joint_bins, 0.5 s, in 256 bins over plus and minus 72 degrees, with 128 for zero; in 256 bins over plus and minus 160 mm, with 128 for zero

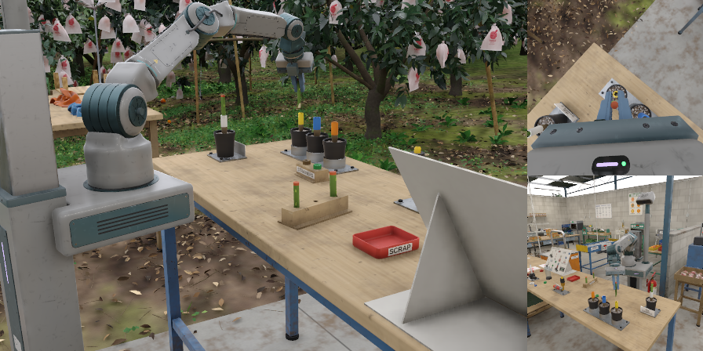R joints -29 60 -39 46 -130 -58 -37, 814 238 229, 41 26 -87, 55 -84 2, 10. Torso joints 546. Base. Camera -485 -1195 480, 60 75 -27, 78 -63 -2

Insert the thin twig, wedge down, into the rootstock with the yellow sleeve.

131 135 128 116 129 126 133 19 128 128 128 128
